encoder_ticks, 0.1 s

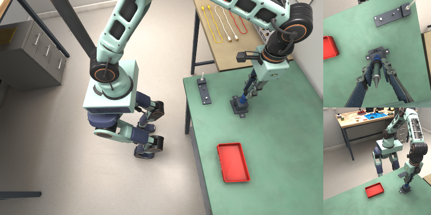R joints -11 36 -30 79 17 70 156, 584 -80 133, -1 -1 -100, -7 100 -1, 27. Torso joints 307. Base. Camera 313 -434 696, -11 46 -88, 99 2 -11
1920,2456,1711,2952,2243,2840,3825,27,307,0,0,2048

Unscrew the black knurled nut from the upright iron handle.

1943,2448,1746,2953,2226,2835,3683,15,307,0,0,2048
